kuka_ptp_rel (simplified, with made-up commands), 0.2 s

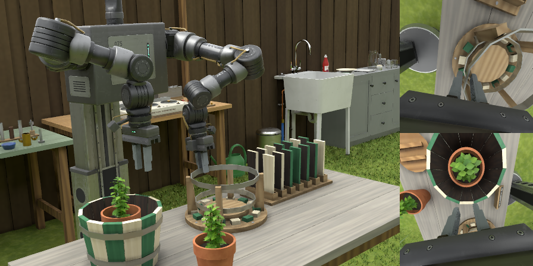R joints 103 40 -118 118 -68 0 -105, 460 -281 277, 1 1 -100, -100 0 -1, 30. L joints 82 8 -121 123 -69 -33 104, 359 101 152, 16 -3 -99, 97 -17 16, 18. Torso joints 889. Base. Camera 1523 -1237 684, -64 73 -22, 76 65 -4

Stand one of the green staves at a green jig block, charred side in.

R: PTP_REL {A1 -0.03, A2 0.00, A3 -0.01, A4 -0.06, A5 0.02, A6 0.00, A7 -0.06}
L: PTP_REL {A1 0.66, A2 -0.21, A3 0.25, A4 0.83, A5 -0.50, A6 0.47, A7 1.06}
